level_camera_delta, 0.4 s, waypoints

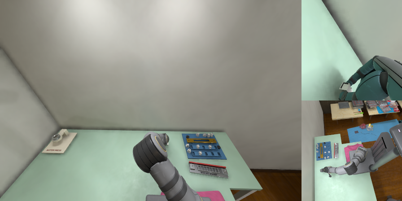R 115 744 482, 26 97 -4, 13 1 99, 5, tips 13 25 104, 13 49 106, 5 37 57. Base. Camera 1576, 0 58 81, 100 0 0

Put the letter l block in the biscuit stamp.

R500493500505500537495t501508498i501492498m500500498 B500500500
